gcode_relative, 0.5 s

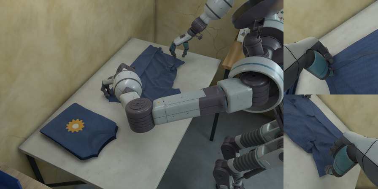R 604 -402 871, 0 0 -100, 91 41 0, 38, tips 21 29 153, 30 87 155, 6 87 154. L 849 114 822, 1 -1 -100, -100 -1 -1, 16, tips 21 -39 153, 30 -76 154, 6 -76 154. Base. Camera 84 1228 1989, 34 -67 -66, -90 -44 -1

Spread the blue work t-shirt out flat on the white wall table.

T1 G91 G1 X-11.8 Y2.7 Z-27.2 A-0.1 B0.2 C-3.0 S37.5
T2 G91 G1 X0.0 Y0.0 Z0.0 A0.0 B0.0 C0.0 S16.8
